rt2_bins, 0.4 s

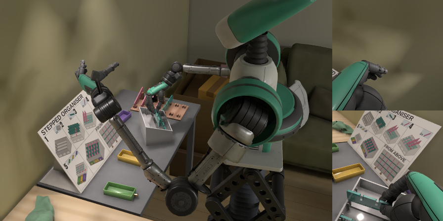R 416 -327 910, -7 37 -92, 91 40 9, 0, tips 15 39 125, 24 52 126, 7 53 125, -10 42 56, -22 41 51. L 500 75 1333, -4 -98 17, -99 7 13, 96, tips 15 12 123, 21 -106 124, 4 -106 125, -13 -107 122, -28 -104 102. Base. Camera 41 1158 1920, 18 -82 -55, -98 -22 1

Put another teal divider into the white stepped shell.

0 127 128 123 127 132 121 255 128 128 128 128 128 128 128 128 128 128 128 128 128 128 128 128 128 128 128 128 128 0 128 128 128 128 128 128 128 128 128 128 128 128 128 128 128 128 128 128
